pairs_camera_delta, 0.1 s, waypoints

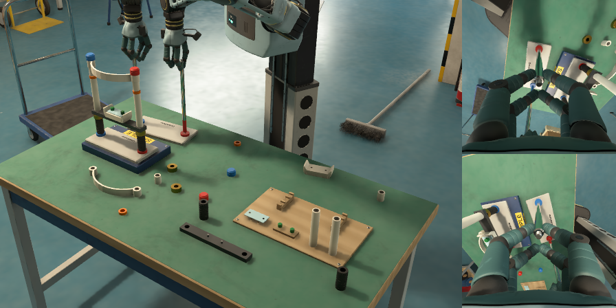R -330 -343 2007, 1 85 53, 71 -37 60, 8, tips 19 -13 131, 19 12 131, -19 6 128, -19 -6 128. L -185 -304 1944, 0 85 53, -32 50 -81, 8, tips 19 12 131, 19 -12 131, -19 -7 128, -19 5 128. Base. Camera 1787, 0 -85 -52

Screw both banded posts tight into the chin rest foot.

R: position x=-14 y=+3 z=-5 rotation rx=+0.2 ry=+39.8 rz=+24.9 grip=-8 thumb thumb_x=+0 thumb_y=+12 thumb_z=-5 index index_x=+0 index_y=-18 index_z=-9 middle middle_x=+0 middle_y=-10 middle_z=-5 ring ring_x=+0 ring_y=+9 ring_z=-5 | L: position x=+9 y=-6 z=+9 rotation rx=+0.0 ry=+38.8 rz=+23.8 grip=-8 thumb thumb_x=+0 thumb_y=-9 thumb_z=-4 index index_x=+0 index_y=+14 index_z=-6 middle middle_x=+0 middle_y=+5 middle_z=-2 ring ring_x=+0 ring_y=-5 ring_z=-2 | base forward=+0 left=-1 turn_left=+0.0
